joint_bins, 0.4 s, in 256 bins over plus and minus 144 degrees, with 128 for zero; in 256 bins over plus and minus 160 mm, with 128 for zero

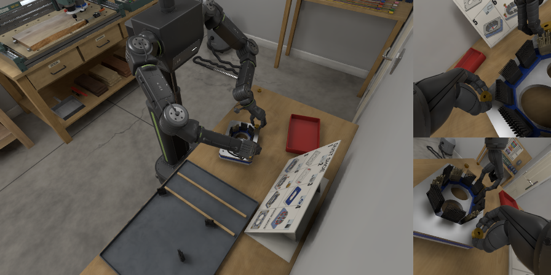R joints 64 27 -94 58 119 -49 -79, 547 -106 905, 0 0 -100, 0 100 0, 21, tips 14 23 104, 21 57 106, 5 56 105, -9 36 47, -18 35 43. L joints 39 28 -76 100 7 -78 81, 483 77 905, 0 2 -100, -99 -15 -1, 21, tips 12 -22 104, 21 -55 106, 6 -57 106, -8 -35 47, -18 -35 43. Torso joints 885. Base. Camera 823 -736 1873, -41 48 -78, 80 59 -5

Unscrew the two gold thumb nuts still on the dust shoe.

133 133 120 140 120 143 154 97 128 124 128 127 132 128 128 133 128 128 127 132 128 127 131 132 133 125 131 135 139 115 88 128 129 128 127 125 128 128 126 128 128 128 129 128 128 130 128 128 128 128
